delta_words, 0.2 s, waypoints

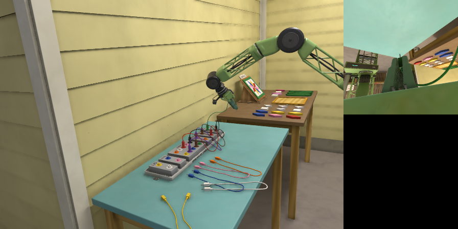R 377 412 1557, 58 81 10, -25 6 97, 11. Base. Camera 1400, -2 26 97, 100 8 0

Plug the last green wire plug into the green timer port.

R left 8 up 2 away 6 tipaway 3 cw 2 tipleft 1 close 11 B500500500
